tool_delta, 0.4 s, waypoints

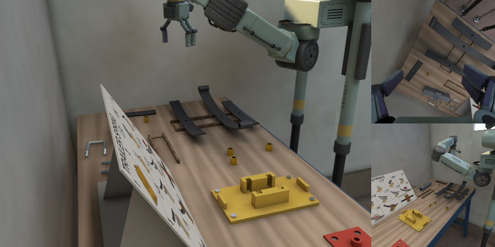R -38 238 1335, 0 100 1, 73 0 -68, 120. Base. Camera 515, -1 39 92, 100 3 0

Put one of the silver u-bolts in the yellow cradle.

R408531520500500444464 B500500500
